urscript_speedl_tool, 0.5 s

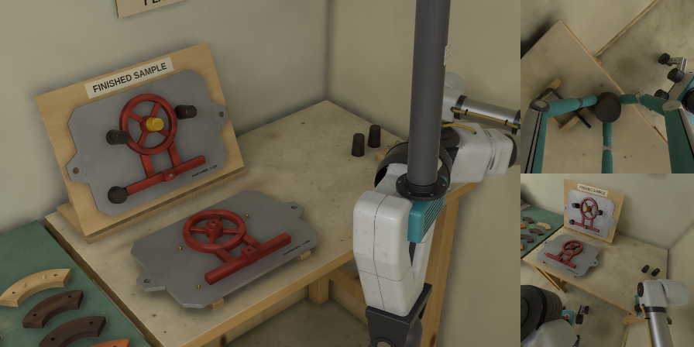R 449 1122 1620, 0 100 0, -53 0 -85, 41, tips 0 -26 200, 24 14 199, -23 13 199. Base. Camera 1141, -1 55 83, 100 2 0

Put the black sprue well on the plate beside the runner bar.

speedl(in_tool([0.000, 0.000, 0.000, 0.00, 0.00, 0.00]), a=5)
rq_move(222)
set_thumb([0.000, 0.017, -0.005])
set_index([-0.020, -0.011, -0.007])
set_middle([0.021, -0.012, -0.006])
set_base([0.000, 0.000, 0.000])
